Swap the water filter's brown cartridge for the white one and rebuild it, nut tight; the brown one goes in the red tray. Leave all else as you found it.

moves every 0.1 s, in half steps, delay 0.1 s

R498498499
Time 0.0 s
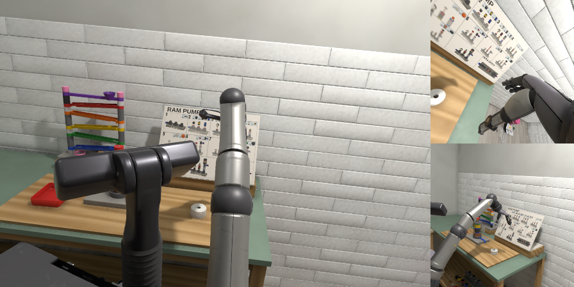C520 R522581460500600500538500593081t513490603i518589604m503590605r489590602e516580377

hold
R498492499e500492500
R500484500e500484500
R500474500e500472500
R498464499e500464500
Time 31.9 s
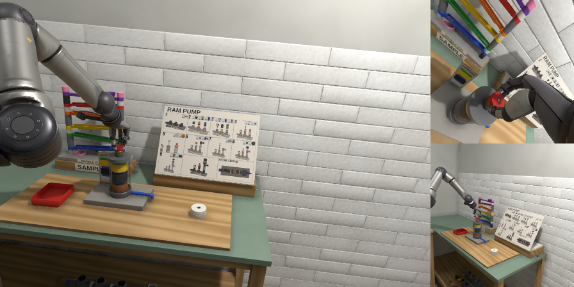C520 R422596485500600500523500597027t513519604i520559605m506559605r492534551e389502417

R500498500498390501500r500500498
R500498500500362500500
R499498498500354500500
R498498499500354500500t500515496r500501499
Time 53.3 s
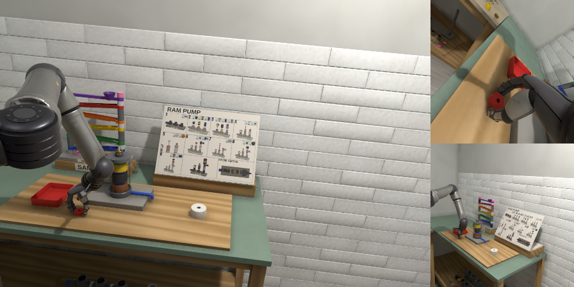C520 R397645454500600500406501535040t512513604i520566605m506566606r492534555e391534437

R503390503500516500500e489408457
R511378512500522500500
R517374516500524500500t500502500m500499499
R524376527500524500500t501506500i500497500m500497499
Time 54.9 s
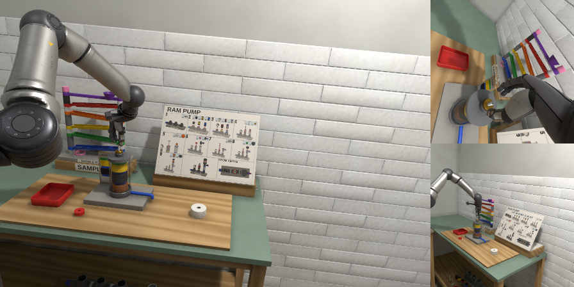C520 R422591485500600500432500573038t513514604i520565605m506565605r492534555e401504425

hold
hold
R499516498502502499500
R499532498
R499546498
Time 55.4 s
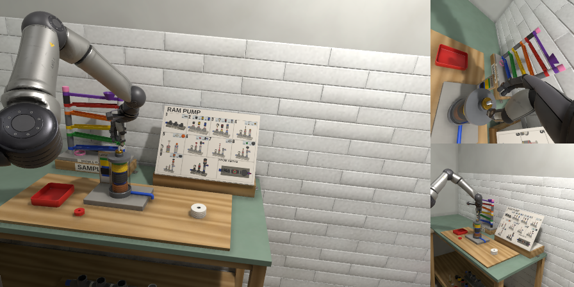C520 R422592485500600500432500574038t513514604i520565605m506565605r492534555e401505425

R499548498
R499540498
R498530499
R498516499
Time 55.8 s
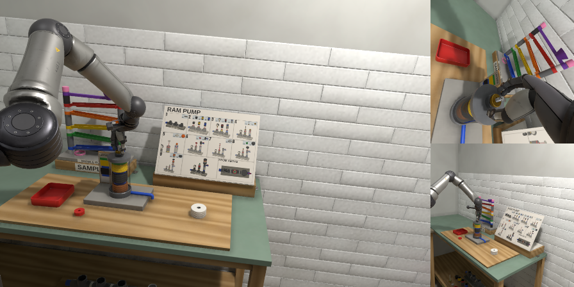C520 R423600485500600500433500574038t513514604i520565605m506565605r492534555e403508429

hold
hold
Rt500504500i500496500m500496500
Rt500512500i500488500m500488500
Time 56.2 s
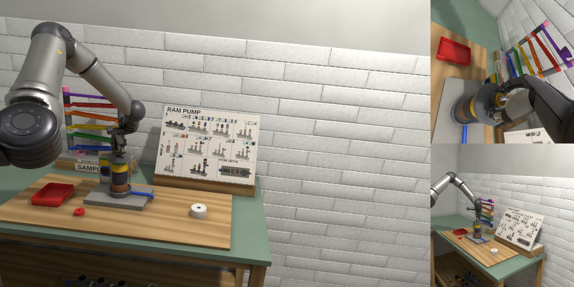C520 R423603485500600500433500574038t513514604i520565605m506565605r492534555e403510430

Ri500488500m500488500
Rt500503500i500498500m500499500
Rt501506498i499499499m499499498r500500499
Rt501510497i499498499m499497498r500500497
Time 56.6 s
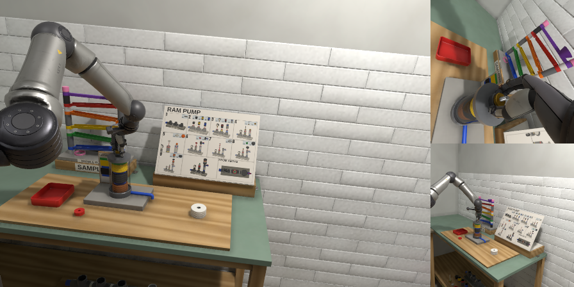C520 R422603485500600500433500574025t512520605i520557606m506557606r492534555e403510430

hold
Rt500509498i500494499m500494499
Rr500500498
Rr500500498
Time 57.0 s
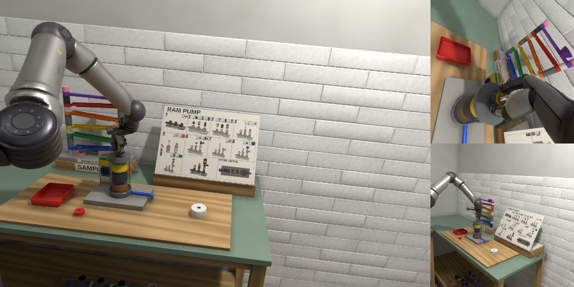C520 R423603485500600500433500574024t513522604i520558606m505558605r492534552e403510430

Rr500500498
hold
R499494498r500500498
R499472498
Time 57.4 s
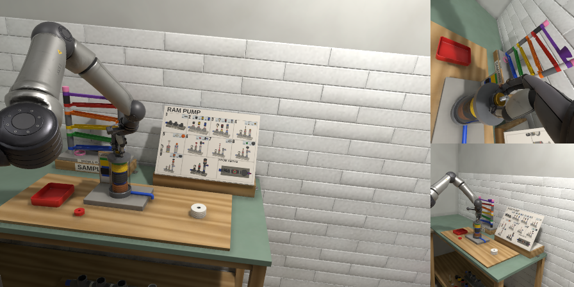C520 R423603485500600500433500574023t512521604i521557605m505557605r492534550e403510430

R499446498
R498422499t501510498r500501498
R499410496
R507414488500504500500
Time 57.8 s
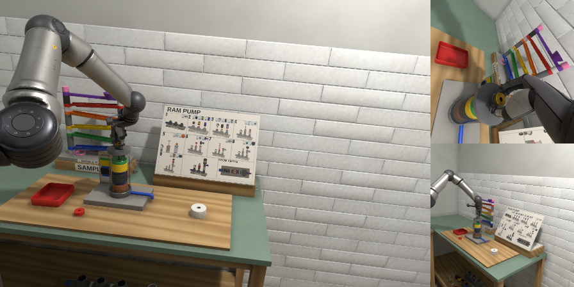C520 R423593485500600500433500574023t512521604i521557606m505557605r492535548e402506426

R519430476500506500500
R540466454500512500500i499495499r500501500
R561502434500514500500
R574538421500518500500
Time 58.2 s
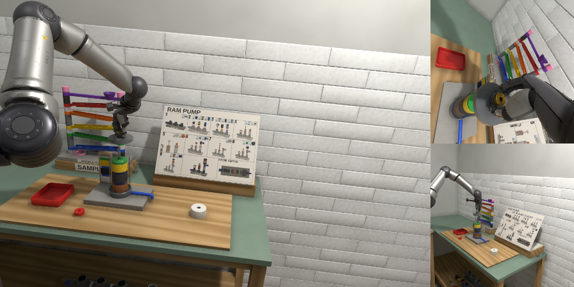C520 R427583480500600501436500577023t513521604i520557606m505557605r492535547e400500420

R578560418500518500500
R574578419498520501500
R569588424498520499500
R562598430498520499500
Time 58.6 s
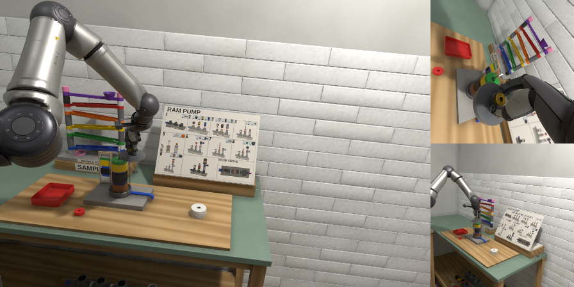C520 R441594466499600500446499584023t513521604i520557606m505557605r492536547e409499422

R557604435499518498500
R553612441500520500500
R546616449500520500500
R538622457500520500500
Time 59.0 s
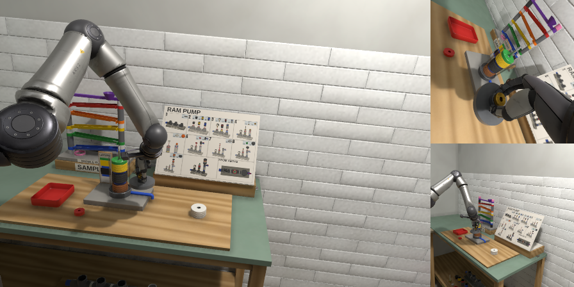C520 R451614456499600500456500590023t513521604i520557606m505557605r492536547e422507429

R531622467499518498500
R519614476499518498500
R510598485499514498500
R504572493500510500500
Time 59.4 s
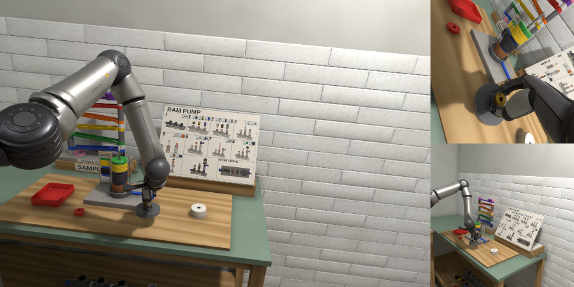C520 R457635450500600500467500594023t513521604i520557606m505557605r492536547e436522436

R499550498t500507499i499496499m500496499
Rt500502500i500499500m500499500
R498508499t500499500i500501500m500501500
Rt500498500i500502500m500502500
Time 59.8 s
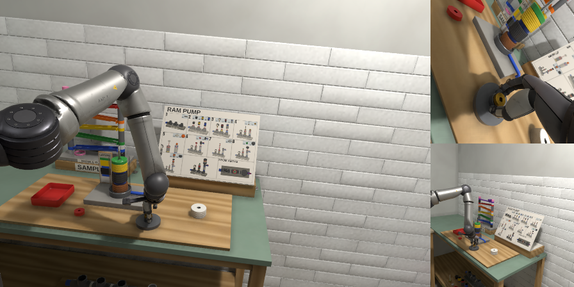C520 R457644450500600500469500595025t512520605i520557606m505558606r492536547e441532437

Rt500497500i500504500m500504500
Rt500497500i500504500m500504500
Ri500504500r500499501
Ri500502500r500499504
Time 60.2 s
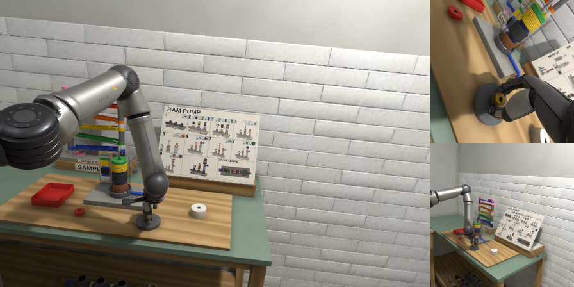C520 R457644450500600500469500595032t512517605i520561606m505562606r492536547e441532437

R498494501t500497500i500502500m500502500r500498505
R498474499i500502500r500499505
R498450501m500502500r500499504
R497420505501494498500t501490500i499510500m500510500r500500503
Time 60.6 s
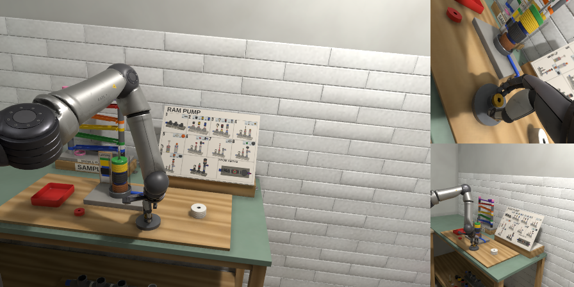C520 R457641450500600500469500595037t512515605i520564606m505564606r492534553e441531437

R495402512502488499500t501482500i499518500m500518500
R492390525500484500500t500478499i499520500m500522500
R489386538500482500500i500513499m500516499r500500501
R485388552500480500500i500508498
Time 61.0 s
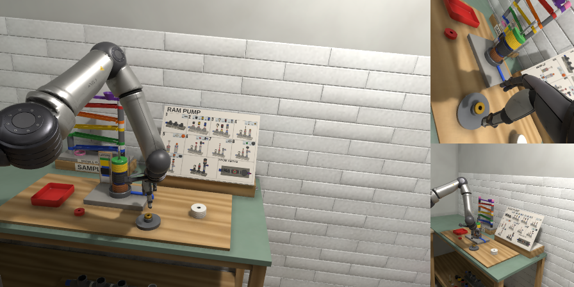C520 R456624453500600500463500593076t513495605i520583606m505584606r492534555e434518434

R477394562500480500500t500497499
R469400570500480500500
R461406572500482500500i500501500
R451412573500482500500
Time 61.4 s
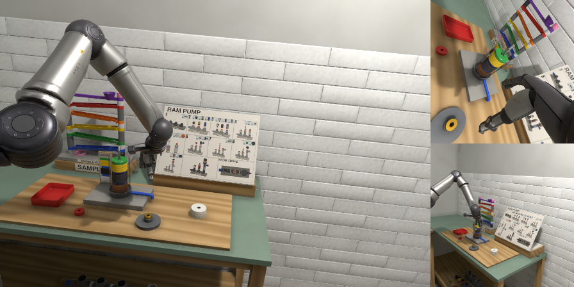C520 R452606464500600500452500588081t512490603i520588604m505589605r492534556e423507429

R438420572500480500500
R422430566500480500500
R408444557500480500500
R399466547500482500500
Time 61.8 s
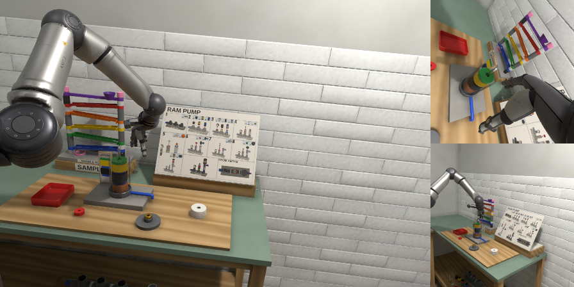C520 R441592476500600500442500581081t512490603i520589604m505589605r492534556e412503425

R401486539500484500500
R419504532500486500500
R445512525502490499500
R469512516502494501500
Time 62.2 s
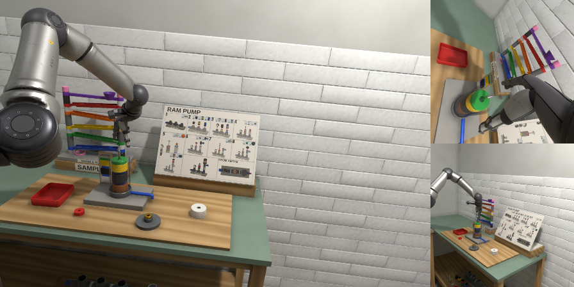C520 R425590483501600499434501575081t512490603i520589604m505589605r492534556e402503424

hold
hold
R498498499
hold
hold
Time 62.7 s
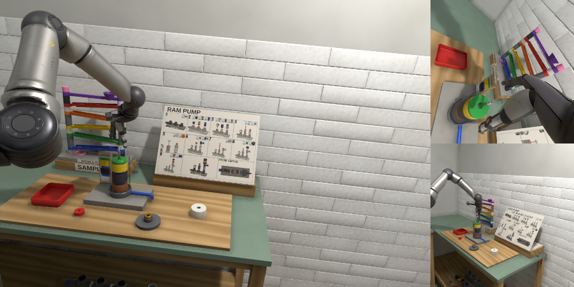C520 R422592485500600500433500574081t512490603i520589604m505589605r492534556e401504425

hold
R499522498
R499546498
R499568498
R500572500
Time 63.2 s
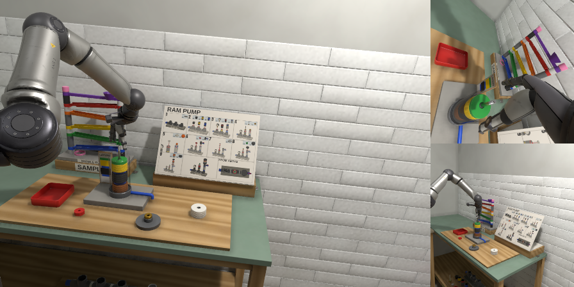C520 R422595485500600500433500574081t512490603i520589604m505589605r492534556e402506426

R499562498499498498500
R499546498
R499526496500500500500
R499510496
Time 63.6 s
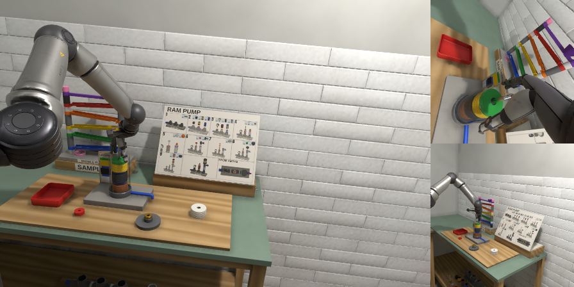C520 R423606485500600500432500573081t512490603i520589604m505589605r492534556e404512431

hold
Rt500508501i500496501m500495500
R498498499t500509501i500488501m500488500
Rt500508501
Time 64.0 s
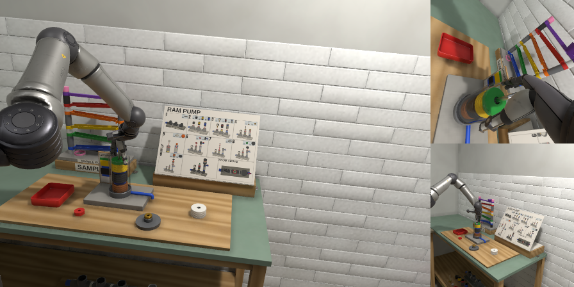C520 R423608485500600500432500574079t512494604i520586605m505586605r492534556e404512432

Rt500506500i500496499m500495500
Rt500505501i500502500m500499500
R499498498t500512501i500499501m500497500r500500498
Rt500517501i500493502m500493500
Rt501517501m500491500r500500497
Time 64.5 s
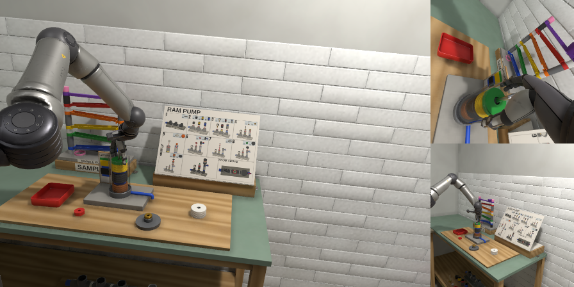C520 R422608485500600500432500574071t513498604i520582605m505581605r492534555e404512432

Rt501517501i499491501m500490500
Rr500500498
Rr500500498
Ri500493501r500500498
hold
Rr500500498
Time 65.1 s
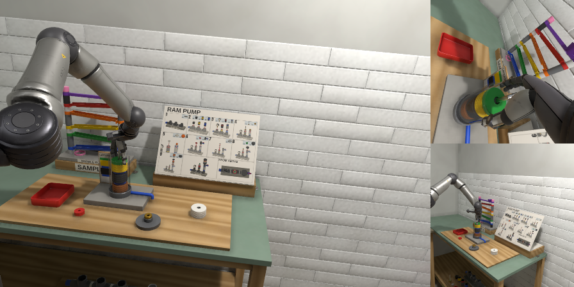C520 R423608485500600500432500574069t513499605i520580606m505580605r492534550e404512432

R499496498
R499474498
R498450499r500501498
R498424499
R497412497
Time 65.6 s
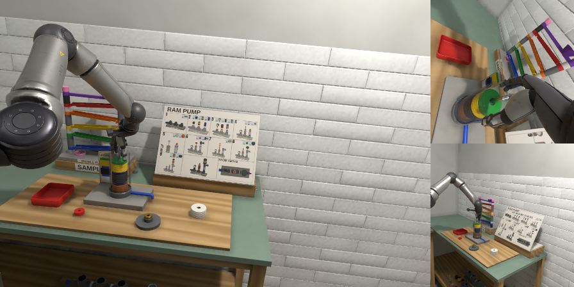C520 R423603485500600500433500574069t513499605i520580606m505580605r492534548e404510430

R499406496
R499406496i499493501r500501499
R499408498
R498408499
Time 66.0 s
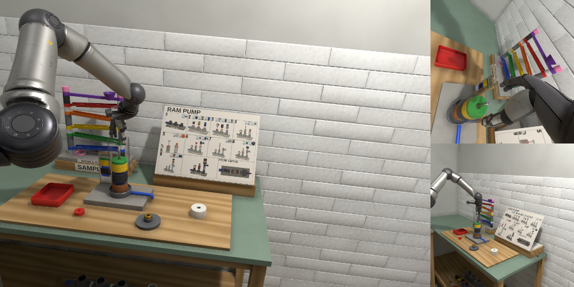C520 R422587485500600500433500574069t513499605i520581606m505580605r492535547e401503424

R498406499
R498406499
R498406499
R499410496
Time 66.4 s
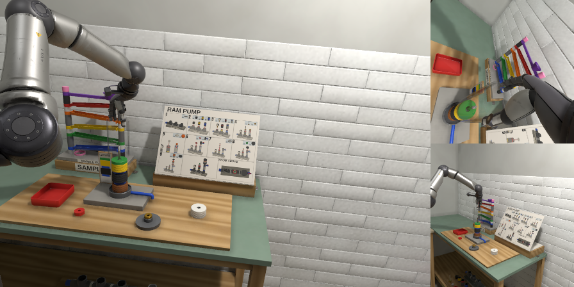C520 R422571485500600500432500574069t513499605i520581606m505580605r492536547e398498417

R497416490500496500500
R496432478500492500500
R494460452500488500500
R493492425500484500500
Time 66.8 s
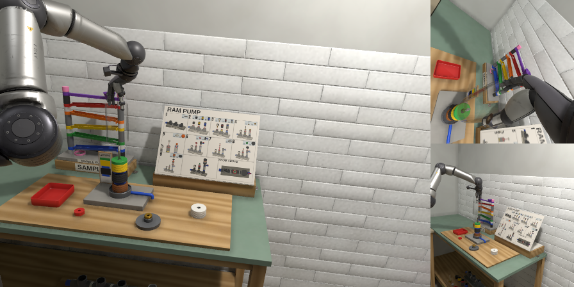C520 R422557483500600500430500572069t513499605i520581606m505580605r492536547e397495412

R490530406500478500500
R488558400500474500500e499480463
R489582404500474500500
R492596415500474500500
